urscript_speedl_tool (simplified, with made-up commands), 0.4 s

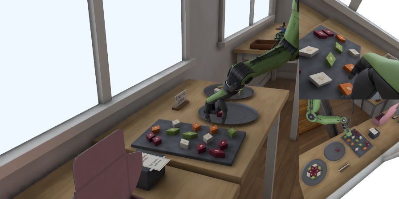R 242 543 1215, 3 100 -8, -80 7 59, 26, tips 15 18 124, 15 75 125, 7 43 74, -10 40 66. Base. Camera 622, -2 34 94, 100 5 0

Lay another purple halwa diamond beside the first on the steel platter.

speedl(in_tool([0.162, -0.018, 0.010, -0.01, -0.11, -0.70]), a=5)
rq_move(186)
set_thumb([0.000, 0.000, 0.000])
set_index([0.000, 0.000, 0.000])
set_middle([0.000, 0.000, 0.000])
set_ring([0.000, 0.000, 0.000])
set_base([0.000, 0.000, 0.000])
